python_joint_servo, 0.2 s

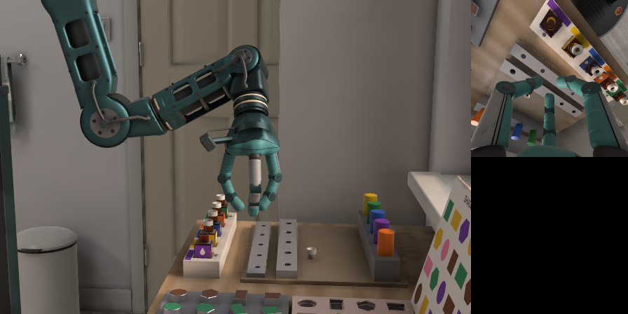R joints -5 7 110 -42 -109 -111, 417 -38 104, 0 0 -100, -16 99 0, 28, tips 0 -22 152, 19 11 152, -19 11 152. Torso joints 704. Base. Camera 471 -1232 422, -7 98 -19, 100 7 0
arm.servo_j([-0.096, 0.128, 1.928, -0.741, -1.894, -1.945])
arm.gripper.move(0.028)
arm.move_thumb(0.000, -0.022, 0.152)
arm.move_index(0.019, 0.011, 0.152)
arm.move_middle(-0.019, 0.011, 0.152)
torso.move(0.704)
base.move(0.000, 0.000, 0.000)

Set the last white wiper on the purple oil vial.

arm.servo_j([-0.088, 0.234, 1.757, -0.755, -1.938, -1.793])
arm.move_middle(-0.019, 0.012, 0.152)
